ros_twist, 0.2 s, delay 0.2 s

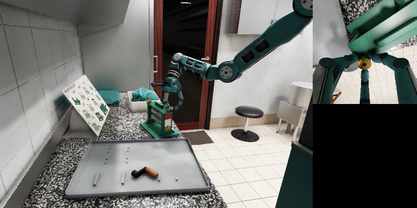R 420 363 1008, 0 0 -100, 69 -72 1, 35, tips 0 -26 152, 22 13 152, -22 13 152. Base. Camera -487 631 1358, 92 -19 -33, -20 -98 1

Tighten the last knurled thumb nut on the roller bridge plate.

twist: {linear: {x: 0.000, y: -0.001, z: -0.001}, angular: {x: 0.01, y: 0.02, z: 0.16}}
gripper: {position: 0.037}
thumb: {thumb_x: 0.000, thumb_y: 0.000, thumb_z: 0.000}
index: {index_x: 0.000, index_y: 0.000, index_z: 0.000}
middle: {middle_x: 0.000, middle_y: 0.000, middle_z: 0.000}
cmd_vel: {linear: {x: 0.000, y: 0.000}, angular: {z: 0.00}}
